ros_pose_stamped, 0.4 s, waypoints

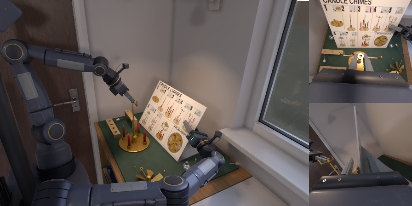R 677 30 177, 8 96 25, 86 6 -50, 43. L 446 210 285, 60 -1 -80, -2 -100 0, 17. Base. Camera 133 -667 717, 40 80 -44, 90 -44 2
right_pose: {position: {x: 0.6774, y: 0.0304, z: 0.1769}, orientation: {x: -0.544, y: -0.277, z: -0.417, w: 0.674}}
right_gripper: {position: 0.0435}
left_pose: {position: {x: 0.4460, y: 0.2101, z: 0.2847}, orientation: {x: 0.948, y: -0.008, z: 0.317, w: 0.000}}
left_gripper: {position: 0.0172}
base: {forward: 0.0000, left: 0.0000, turn_left: 0.000}

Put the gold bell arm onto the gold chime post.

right_pose: {position: {x: 0.6797, y: -0.0029, z: 0.1790}, orientation: {x: -0.543, y: -0.277, z: -0.417, w: 0.674}}
right_gripper: {position: 0.0437}
left_pose: {position: {x: 0.4459, y: 0.2101, z: 0.2849}, orientation: {x: 0.948, y: -0.008, z: 0.317, w: 0.000}}
left_gripper: {position: 0.0096}
base: {forward: -0.0001, left: -0.0002, turn_left: 0.000}
